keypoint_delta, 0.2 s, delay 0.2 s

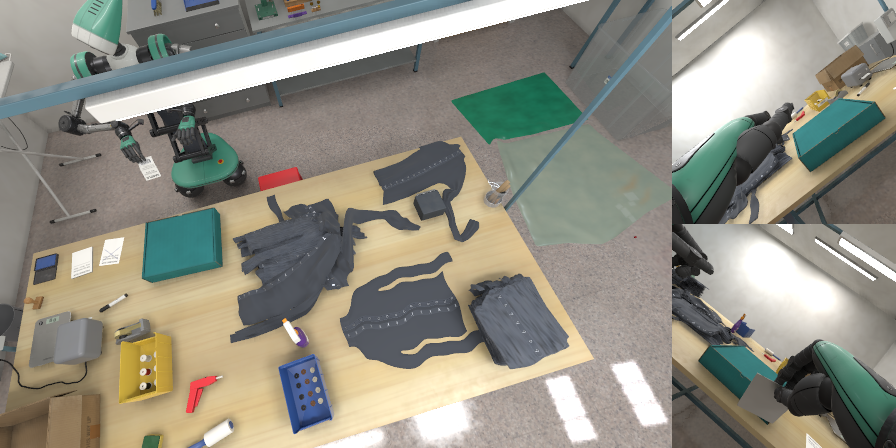R -1094 1223 1006, 37 73 -58, 40 -69 -61, 0, tips 14 43 124, 21 53 124, 3 53 124, -12 49 121, -27 52 110. L -856 1212 1079, 4 80 -59, -6 59 80, 0, tips 64 -96 80, 23 -80 105, 5 -84 111, -13 -78 105, -31 -68 91. Base. Camera 1450, -7 90 44, 100 8 0

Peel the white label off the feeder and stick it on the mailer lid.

R501500500500500501501500501t499511496i499491496m501494497r500501500l500501500 L501500500501501501501501501t500500500i500500500m500500500r500500500l500500500 B500471500
